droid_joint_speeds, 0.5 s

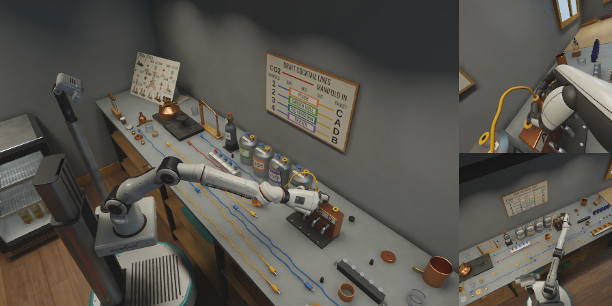R joints 21 48 61 74 20 -23, 972 -210 980, 68 52 -51, 64 -77 7, 2, tips 26 50 152, 26 82 155, 9 64 89, -14 60 80, -31 59 73. Torso joints 388. Base. Camera 412 -1142 2029, 13 78 -61, 98 -21 -6

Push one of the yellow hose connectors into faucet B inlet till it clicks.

[0.00, 0.01, 0.03, 0.12, -0.01, -0.12, 1.00, 0.000, 0.000, 0.000, 0.000, 0.000, 0.000, 0.000, 0.000, 0.000, 0.000, 0.000, 0.000, 0.000, 0.000, 0.000, -0.001, 0.000, 0.000, 0.000]
